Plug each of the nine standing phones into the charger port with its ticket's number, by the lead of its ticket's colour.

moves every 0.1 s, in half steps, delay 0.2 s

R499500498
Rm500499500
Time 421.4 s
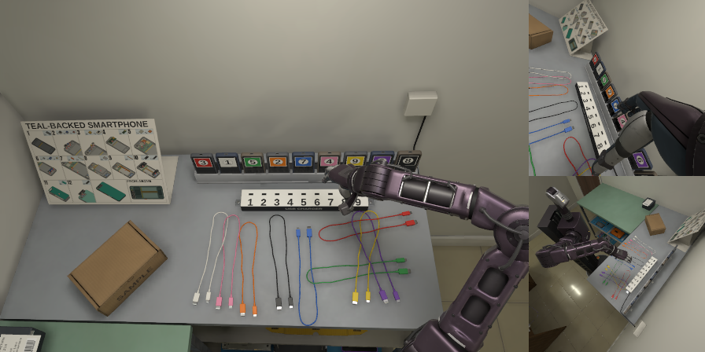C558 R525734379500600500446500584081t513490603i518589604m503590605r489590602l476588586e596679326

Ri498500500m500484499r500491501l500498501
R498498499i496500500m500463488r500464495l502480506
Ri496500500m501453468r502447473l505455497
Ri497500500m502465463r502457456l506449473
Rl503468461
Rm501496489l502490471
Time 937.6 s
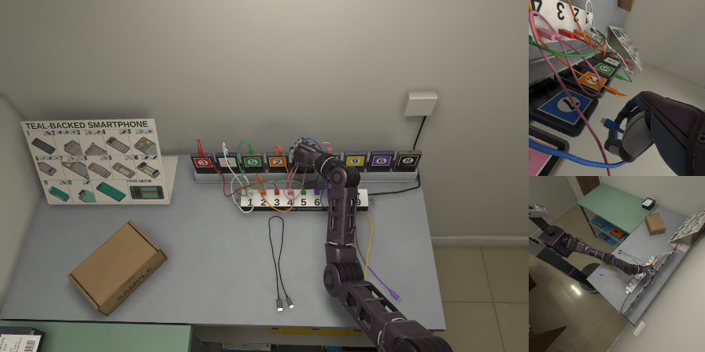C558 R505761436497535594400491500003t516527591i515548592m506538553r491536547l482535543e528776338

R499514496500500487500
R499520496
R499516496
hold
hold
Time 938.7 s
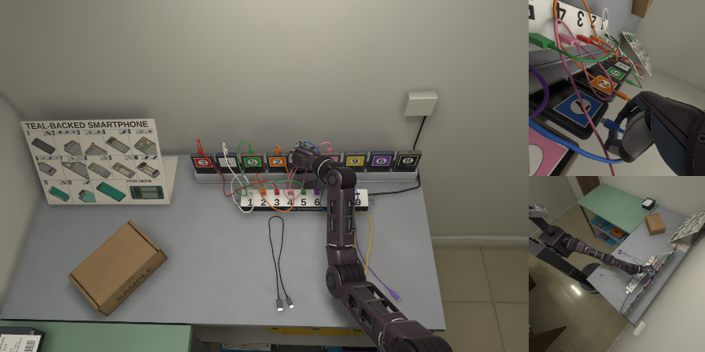C558 R505765436500535594400502500003t516527591i515548592m506538553r491536547l482535543e529778337

Rt499506497i501494497
Rt500507497i502493497
Rt500508496i502492496
Rt501509496i502491495
Rt501510495i501490494
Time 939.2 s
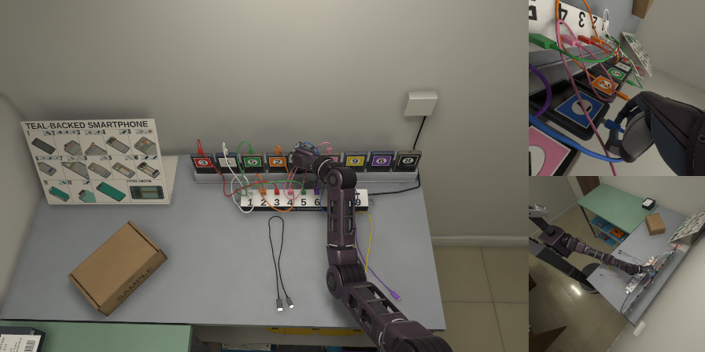C558 R505766436500535594400502499003t515528590i516549592m506538553r491536547l482535543e530778337

R502498499i501489494
R502496499
R501494498
R499494498
Rt501509496i500491495
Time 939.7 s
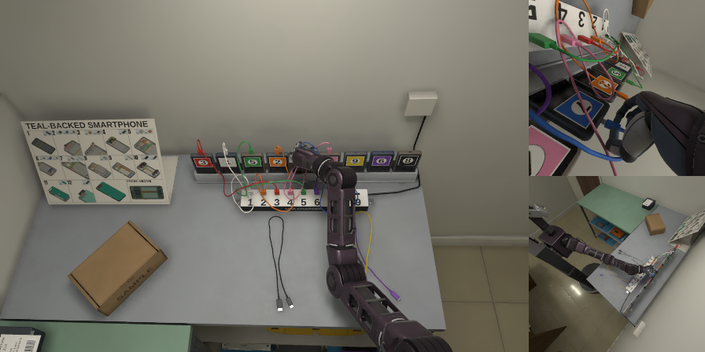C558 R505766436500535594400502499003t515528590i517548592m506538553r491536547l482535543e530778337

Rt500506498i499494497
Rt500505498
hold
hold
hold
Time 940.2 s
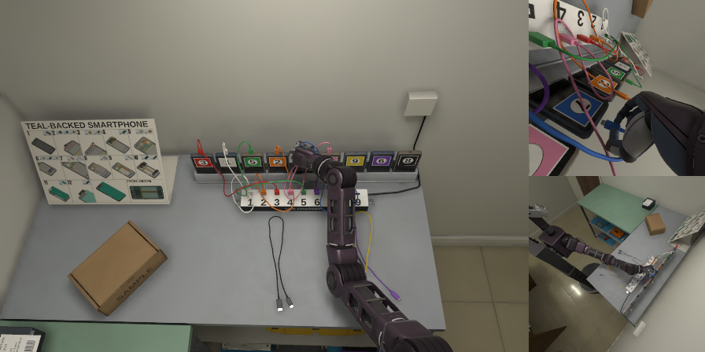C558 R505765436500535594400502499003t515528591i516548592m506538553r491536547l482535543e530777338

hold
hold
hold
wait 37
R501498498495500504500
R501498498492500509500
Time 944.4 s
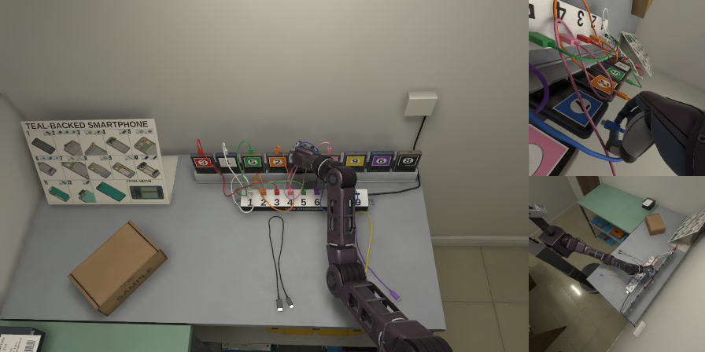C558 R505765436500535594400502499003t515527590i515548592m506538553r491536547l482535543e530777338

R501498498491498511500
R499498498493498511500
R499498498494500506500
hold
hold
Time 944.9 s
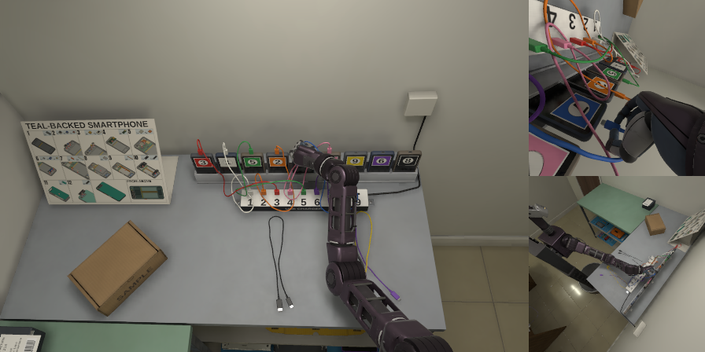C558 R505765436497540591400495499003t515527590i515548592m506538553r491536547l482535543e529776338

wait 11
R499500496502500501500
R499504496
R501506498
hold
R499504498
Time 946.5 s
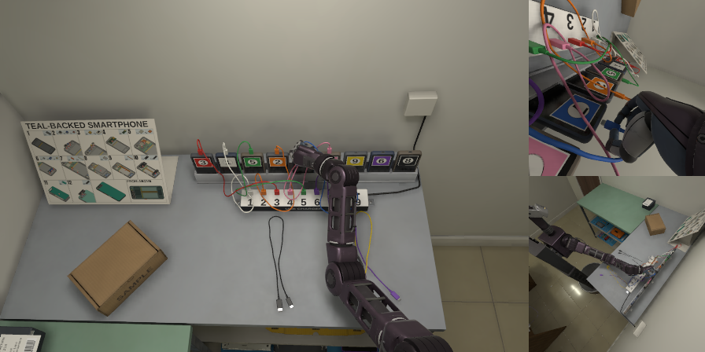C558 R505766436497540591400494499003t514527590i515548592m506538553r491536547l482535543e529776338

Rt501507497
Rt501508497i501492496
Ri502491495
Rt502510496i502490495
R499500498t502511495i502489494
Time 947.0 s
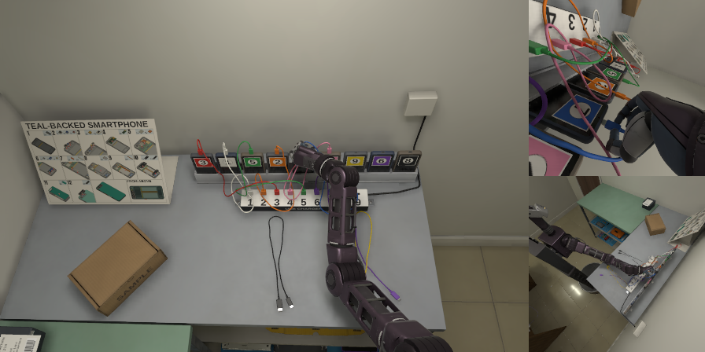C558 R505766436497540591400494499003t514528590i515548592m506538553r491536547l482535543e529777338

R500496500
R499494498500502500500
R501494496500508500500t501510495i502490494
R500496494500510500500t501507497i501493496
Rt501505498i501494497
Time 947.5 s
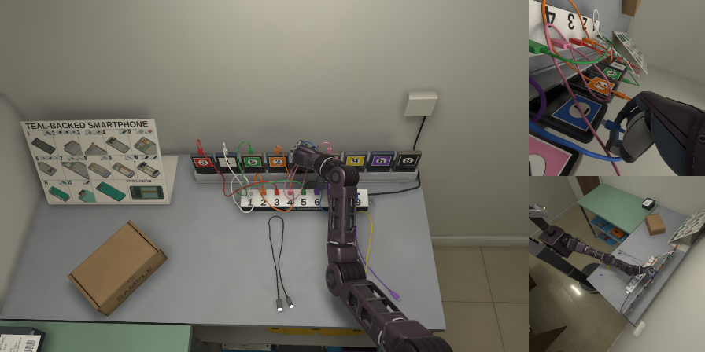C558 R505766436497541591400494500003t514528591i515548592m506538553r491536547l482535543e529776338

hold
hold
hold
hold
R501498498
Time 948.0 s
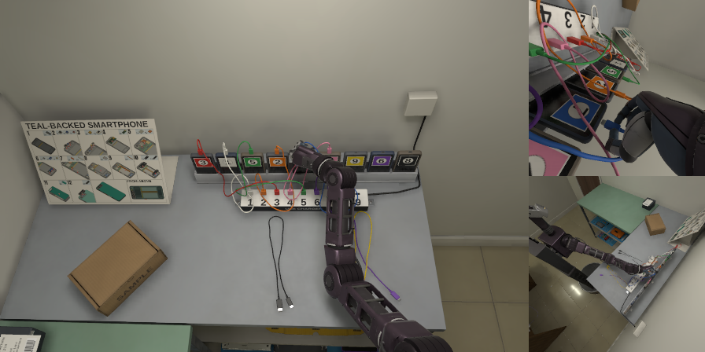C558 R505766435501541591400494504003t515527591i515548592m506538553r491536547l482535543e528777337

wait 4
R501498498
R501500498
R501502498e493496498
R499506498e493498496
R499506498e497500497
hold
Rt501507497i502493496
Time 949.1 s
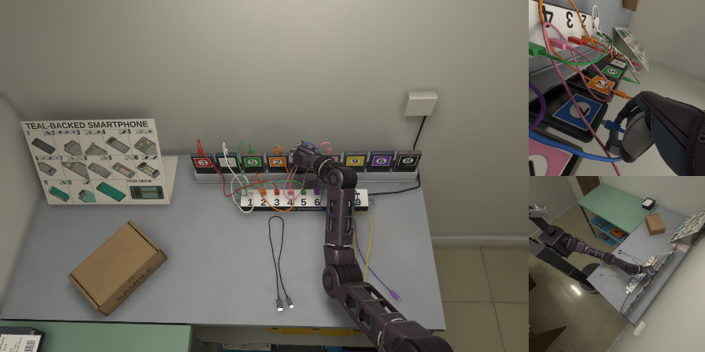C558 R505766435501540591400494504003t515527591i515548592m506538553r491536547l482535543e527777337

Rt501508497i502492496
R499502498t501509496i502491495
Rt501510495i501490494
Rt501511495i501489494
R499500498
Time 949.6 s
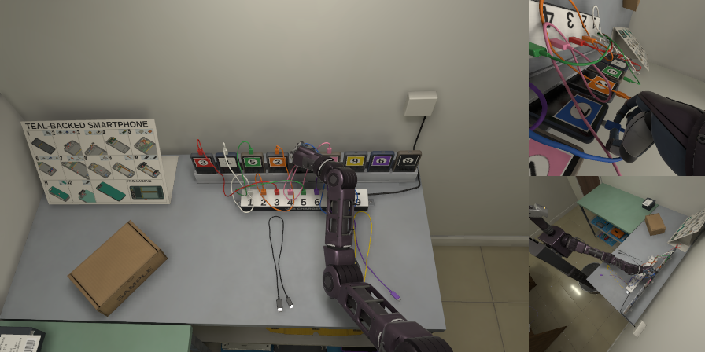C558 R505766435501540591400494504003t514528590i517548592m506538553r491536547l482535543e527777337

R499494498
R500492500496498501500i501488493
R501492502490494501500t502509496i500490494
R500494500487494500500t501506497i500493496
R501496498492496500500t501506498i501494497
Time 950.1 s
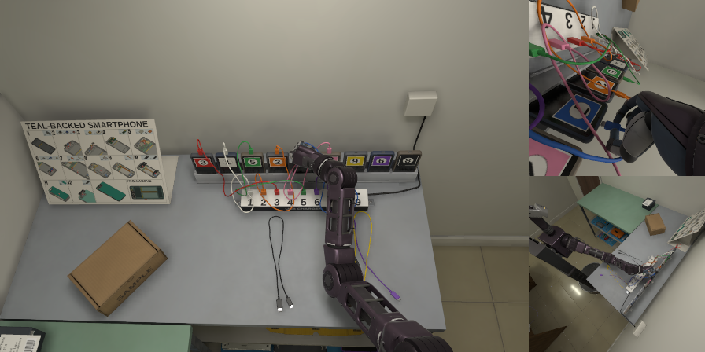C558 R505766436500542591400494503003t514528591i516548593m506538553r491536547l482535543e527776337

hold
R499498498
hold
hold
hold
hold
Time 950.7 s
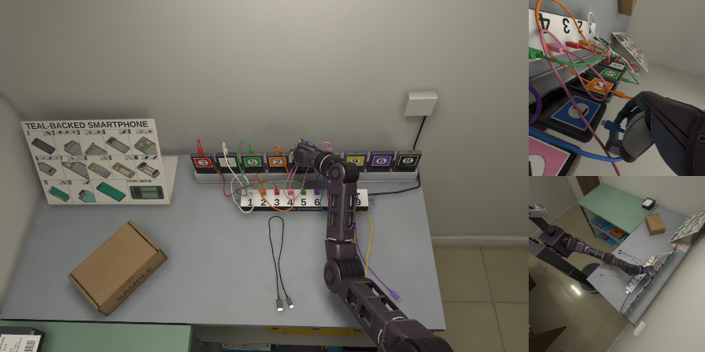C558 R505765436498547588400494501003t514528591i515548593m506538553r491536547l482535543e528774339

hold
hold
hold
hold
hold
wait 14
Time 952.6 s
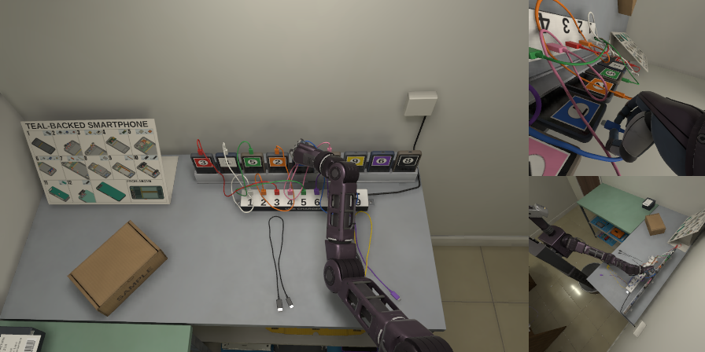C558 R505765436498547588400494501003t514528591i515548593m506538553r491536547l482535543e528774339

R501500496
hold
hold
R499500496
hold
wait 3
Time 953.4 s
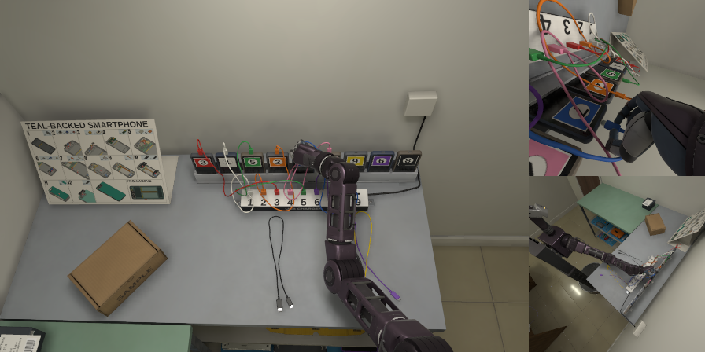C558 R505766435498547588400494501003t514528591i515548593m506538553r491536547l482535543e528774339

R499500498
R499502498
R499504498
R499504498
Rt501506497i501493496
Rt501507497i501492496
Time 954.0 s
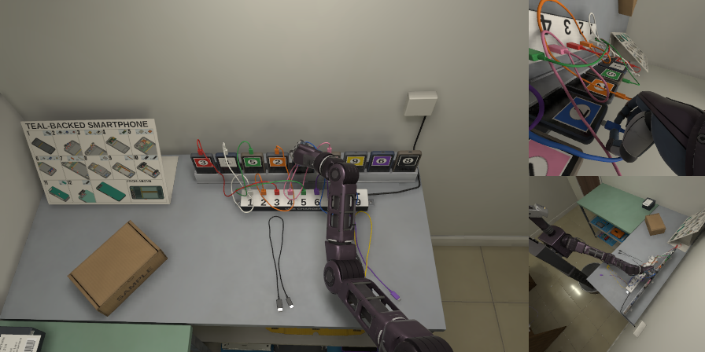C558 R505766435498547588400494501003t514528591i515548593m506538553r491536547l482535543e528774339

Rt502509496i502491495
Ri502490494
Rt502511495i502489494
Rt502512494i503488493
hold
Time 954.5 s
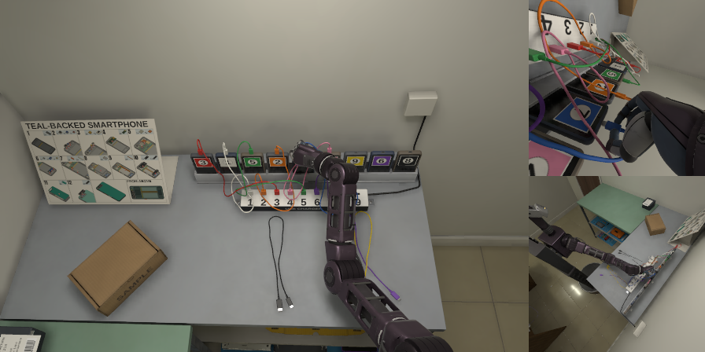C558 R505766435498547588400494501003t514528591i515548592m506538553r491536547l482535543e528774339

hold
hold
hold
hold
hold
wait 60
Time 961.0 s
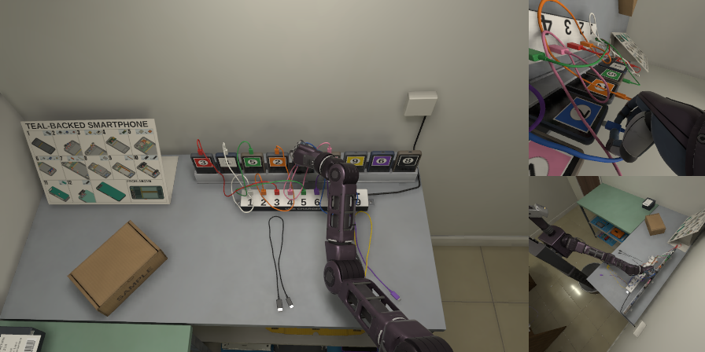C558 R505766435498547588400494501003t514528591i515548592m506538553r491536547l482535543e528774339

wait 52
Rt503519489i504482487m500500501r500500501
Rt505528478i507474476l500500501
R502504499499500504500t506531473i508472471
R504506499499500511500m500500499r500500499
R504510499500500513500l500500499
R502510499500500508500t507528475i509469470
Rt507527476r500501499
R499508498
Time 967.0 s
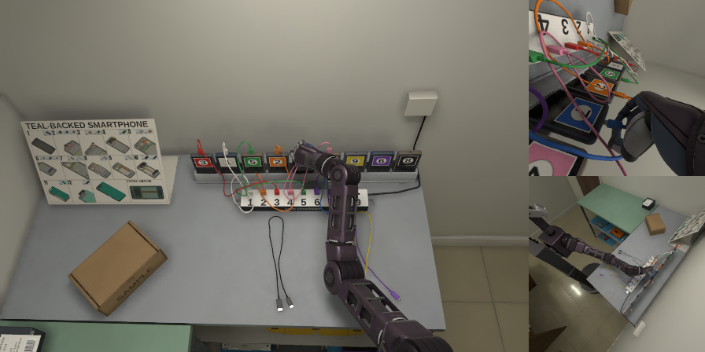C558 R506767436496547588401488501000t513532589i515551593m506538553r491536547l482535543e528775338

hold
hold
hold
hold
hold
